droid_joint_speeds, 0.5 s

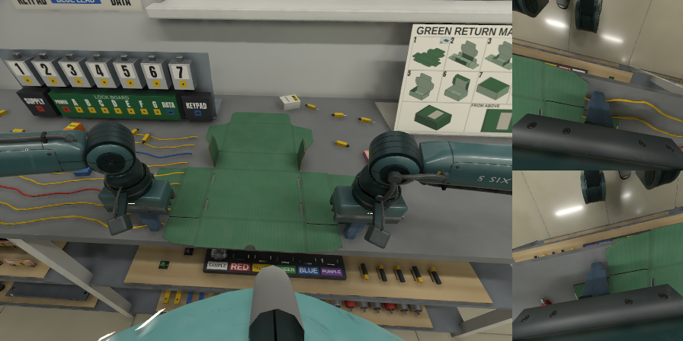R joints 87 49 -101 123 -100 80 -107, 368 -173 12, 1 0 -100, -1 100 0, 0. L joints 91 60 -106 124 82 -78 65, 362 235 12, 0 0 -100, -1 100 0, 0. Torso joints 256. Base. Head 3 46. Camera 109 5 446, 70 4 -71, 6 -100 0

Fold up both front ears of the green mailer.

[0.01, -0.07, 0.02, 0.02, 0.01, 0.02, 0.08, 1.00, -0.01, -0.08, 0.02, 0.01, 0.01, -0.01, 0.09, 1.00, 0.000, 0.000, 0.000, 0.000, 0.00, 0.00]
